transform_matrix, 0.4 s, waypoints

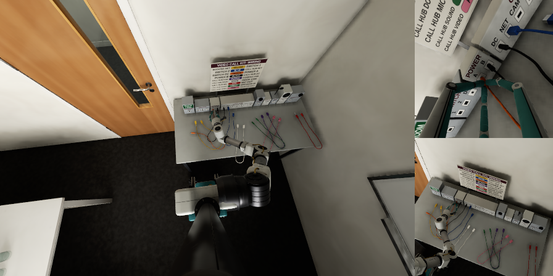R 727 -156 49, 90 1 -43, -43 0 -90, 4, tips 0 -5 200, 8 6 200, -9 6 200. Base. Camera 31 -15 1203, 36 -4 -93, -13 -99 0
matrix: 0.006 -0.434 0.901 0.727 -1.000 -0.001 0.006 -0.156 -0.002 -0.901 -0.434 0.049; gripper: 0.004; thumb: 0.000 -0.005 0.200; index: 0.008 0.006 0.200; middle: -0.009 0.006 0.200
base: 0.000 0.000 0.000

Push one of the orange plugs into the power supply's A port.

matrix: 0.005 -0.430 0.903 0.733 -1.000 -0.001 0.005 -0.158 -0.002 -0.903 -0.430 0.051; gripper: 0.000; thumb: 0.000 0.005 0.196; index: -0.002 -0.001 0.196; middle: 0.002 -0.001 0.196
